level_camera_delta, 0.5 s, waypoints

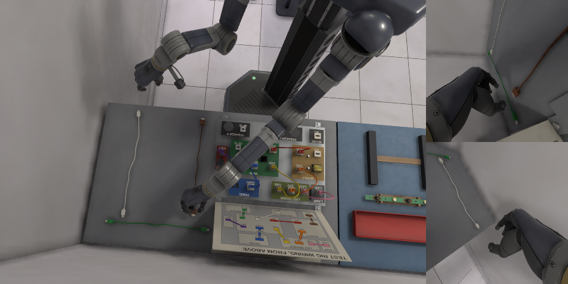R -215 982 450, -6 99 11, -92 -1 -39, 22, tips 15 21 124, 15 74 126, 6 44 74, -10 40 66, -21 39 60. L -68 1141 21, -6 77 -63, 100 1 -9, 22, tips 15 -21 124, 15 -73 125, 6 -43 74, -10 -40 66, -21 -40 59. Base. Camera 1206, 1 97 24, 100 -1 0

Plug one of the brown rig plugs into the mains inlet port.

R500500500t500500500i500500500m500500500r500500500l500500500 L500523500499500500500t500500500i500499500m500500500r500500500l500500500 B500500500
